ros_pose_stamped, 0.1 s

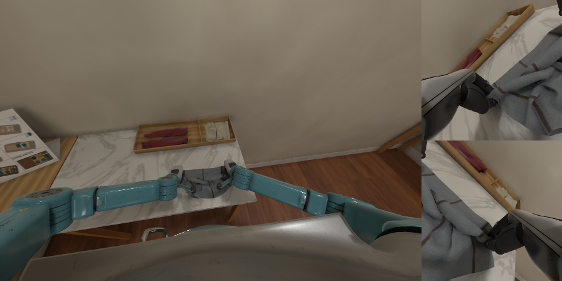R 385 -133 862, 0 0 -100, 100 0 0, 0, tips 14 40 124, 20 54 125, 4 53 125. L 383 102 860, 0 0 -100, -100 0 0, 0, tips 11 -48 120, 21 -53 124, 4 -57 126. Base. Camera 97 -9 1534, 60 -8 -79, -13 -99 0
right_pose: {position: {x: 0.3849, y: -0.1331, z: 0.8615}, orientation: {x: 0.705, y: 0.709, z: 0.001, w: 0.000}}
right_gripper: {position: 0.0000}
right_thumb: {thumb_x: 0.0140, thumb_y: 0.0401, thumb_z: 0.1241}
right_index: {index_x: 0.0203, index_y: 0.0535, index_z: 0.1255}
right_middle: {middle_x: 0.0038, middle_y: 0.0525, middle_z: 0.1248}
left_pose: {position: {x: 0.3835, y: 0.1018, z: 0.8604}, orientation: {x: 0.708, y: -0.706, z: 0.000, w: 0.001}}
left_gripper: {position: 0.0000}
left_thumb: {thumb_x: 0.0114, thumb_y: -0.0477, thumb_z: 0.1205}
left_index: {index_x: 0.0215, index_y: -0.0528, index_z: 0.1244}
left_middle: {middle_x: 0.0039, middle_y: -0.0568, middle_z: 0.1263}
base: {forward: 0.0000, left: 0.0000, turn_left: 0.000}

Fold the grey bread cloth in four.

right_pose: {position: {x: 0.3850, y: -0.1333, z: 0.8615}, orientation: {x: 0.705, y: 0.709, z: 0.001, w: 0.000}}
right_gripper: {position: 0.0042}
right_thumb: {thumb_x: 0.0160, thumb_y: 0.0371, thumb_z: 0.1241}
right_index: {index_x: 0.0213, index_y: 0.0564, index_z: 0.1247}
right_middle: {middle_x: 0.0049, middle_y: 0.0575, middle_z: 0.1248}
left_pose: {position: {x: 0.3834, y: 0.1019, z: 0.8603}, orientation: {x: 0.708, y: -0.706, z: 0.000, w: 0.001}}
left_gripper: {position: 0.0060}
left_thumb: {thumb_x: 0.0164, thumb_y: -0.0337, thumb_z: 0.1255}
left_index: {index_x: 0.0209, index_y: -0.0565, index_z: 0.1251}
left_middle: {middle_x: 0.0040, middle_y: -0.0550, middle_z: 0.1251}
base: {forward: 0.0001, left: 0.0000, turn_left: 0.000}
